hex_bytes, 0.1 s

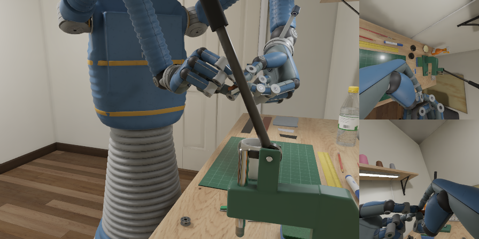R 153 93 707, 78 37 -50, -22 -57 -79, 1, tips 30 54 176, 33 91 179, 11 70 107, -19 67 95. L 177 84 720, -85 12 -52, -43 -72 54, 0, tips 27 -62 196, 30 -89 198, 11 -70 104, -18 -67 92. Camera 344, 0 24 97, 100 0 0

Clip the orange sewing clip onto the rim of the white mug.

800800800800800800FB47FE7DD804800820801800800800800800800800800800800800800FFF800800800800800800800800800800800800
